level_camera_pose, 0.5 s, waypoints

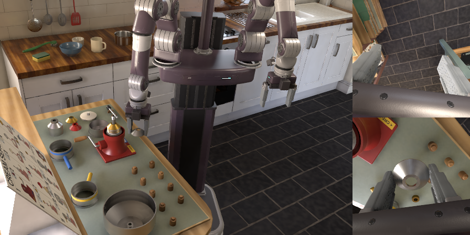R -103 826 1195, 0 100 -2, 99 -1 -13, 56. L 425 649 1178, 0 100 0, 99 0 12, 94. Base. Camera 1012, 3 53 85, 100 -6 0
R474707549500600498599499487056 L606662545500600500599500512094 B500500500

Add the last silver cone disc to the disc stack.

R448698570500600499599500486048
